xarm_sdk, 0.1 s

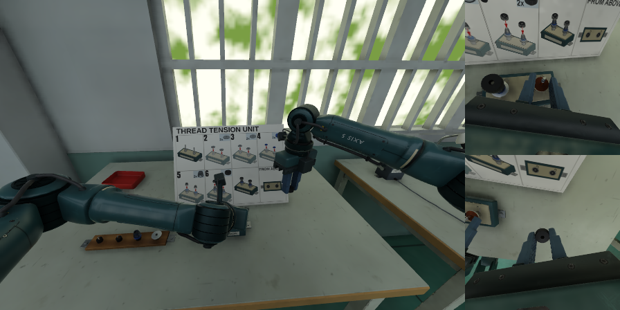R 509 -180 138, 0 0 -100, 44 -90 0, 24. L 480 -5 70, 73 -19 -65, -25 -97 0, 25. Base. Camera 121 -1 449, 89 -1 -46, -1 -100 0
right.set_servo_cartesian([508.6, -179.8, 138.0, 179.8, 0.3, 25.9])
right.set_gripper_position(189)
left.set_servo_cartesian([480.4, -5.3, 70.0, -179.6, -49.1, -14.8])
left.set_gripper_position(197)
base.move(0.0, 0.0, 0.0)

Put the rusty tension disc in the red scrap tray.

right.set_servo_cartesian([508.5, -179.8, 138.0, 179.9, 0.3, 26.0])
right.set_gripper_position(120)
left.set_servo_cartesian([480.4, -5.3, 74.0, -179.7, -49.1, -14.8])
left.set_gripper_position(152)
base.move(-0.2, -0.1, 0.0)
